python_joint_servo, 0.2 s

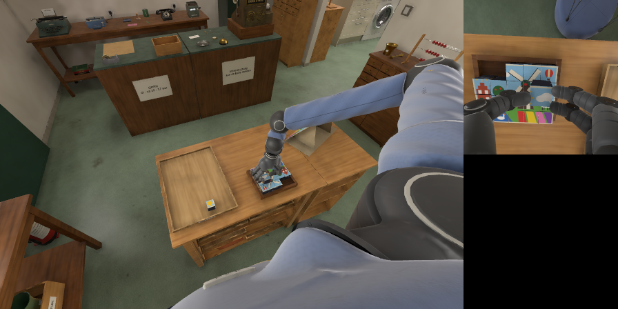R joints 77 69 -114 115 -58 -19 48, 527 -462 107, 0 1 -100, 12 99 1, 32, tips 0 -28 159, 15 27 160, -15 27 160. Torso joints 908. Base. Head -28 50. Camera 124 -46 959, 56 -30 -77, -47 -88 0
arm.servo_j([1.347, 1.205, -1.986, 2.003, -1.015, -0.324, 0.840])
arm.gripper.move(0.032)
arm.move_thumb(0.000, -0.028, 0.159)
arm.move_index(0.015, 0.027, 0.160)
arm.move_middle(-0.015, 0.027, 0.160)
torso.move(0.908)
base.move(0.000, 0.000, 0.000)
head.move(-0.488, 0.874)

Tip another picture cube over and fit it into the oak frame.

arm.servo_j([1.348, 1.304, -1.998, 1.996, -0.989, -0.308, 0.732])
arm.gripper.move(0.017)
arm.move_thumb(0.000, -0.022, 0.156)
arm.move_index(0.015, 0.023, 0.159)
arm.move_middle(-0.015, 0.022, 0.159)
head.move(-0.487, 0.874)
